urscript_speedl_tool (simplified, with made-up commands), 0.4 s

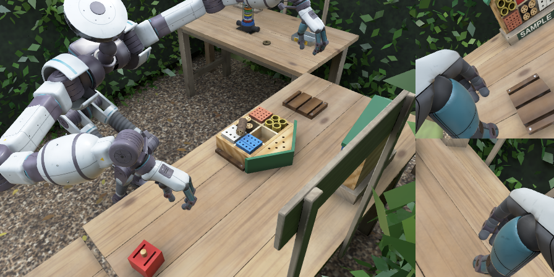R -151 816 606, 0 100 0, 95 0 -32, 29, tips 22 33 153, 30 83 155, 5 83 155. L 409 697 1321, 0 100 0, -68 0 73, 51, tips 21 -23 153, 30 -94 155, 6 -94 154. Camera 940, -5 68 73, 100 7 0

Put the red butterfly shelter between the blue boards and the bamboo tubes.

right: speedl(in_tool([-0.233, -0.066, 0.004, 0.00, 0.00, 0.01]), a=5)
right: rq_move(192)
right: set_thumb([0.000, 0.000, 0.000])
right: set_index([0.000, 0.000, 0.000])
right: set_middle([0.000, 0.000, 0.000])
left: speedl(in_tool([0.000, 0.000, 0.000, 0.00, 0.00, 0.00]), a=5)
left: rq_move(147)
left: set_thumb([0.000, 0.000, 0.000])
left: set_index([0.000, 0.000, 0.000])
left: set_middle([0.000, 0.000, 0.000])
